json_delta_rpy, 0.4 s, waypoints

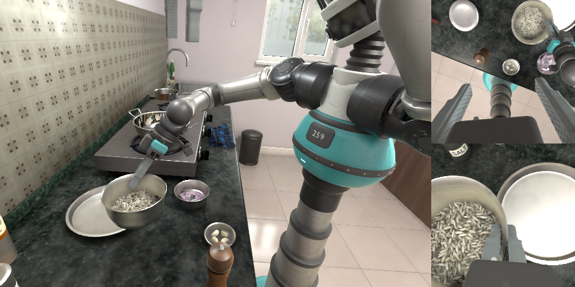R 467 -228 149, 59 6 -80, -19 -96 -21, 6. L 398 -50 528, 0 0 -100, 0 -100 0, 80. Camera 525 307 529, -44 -78 -44, -89 46 8

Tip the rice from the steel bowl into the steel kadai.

{"right": {"position": {"x": -35.4, "y": -42.7, "z": 17.5}, "rotation": {"roll": 1.2, "pitch": 0.3, "yaw": -17.4}, "grip": 0.00}, "left": {"position": {"x": -0.1, "y": 0.1, "z": 0.1}}}
